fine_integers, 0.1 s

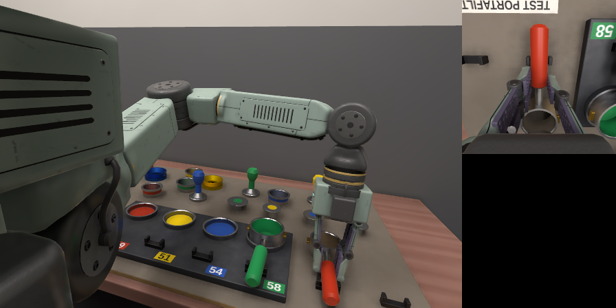R 491 -295 40, -10 0 -100, -1 100 0, 23. Base. Camera 78 -225 336, 92 27 -27, 30 -95 6
49092,-29513,3958,201,-30444,-31,2292,0,0,0

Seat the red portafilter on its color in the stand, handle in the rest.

49099,-29262,5673,200,-30455,-17,1394,-16,-3,1
